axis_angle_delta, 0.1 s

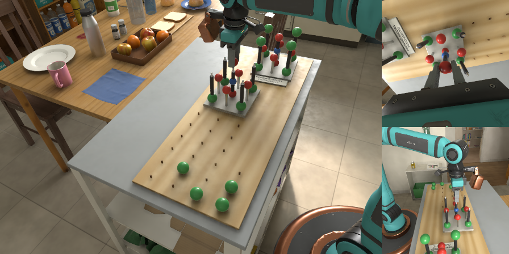R 593 -285 174, 0 0 -100, 0 100 0, 28. Camera 288 502 689, 39 -61 -69, -88 -47 -7

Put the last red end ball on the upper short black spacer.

position: 0.0 0.0 -1.1; rotation: -0.99 0.08 -0.11 0.1; gripper: 1.8
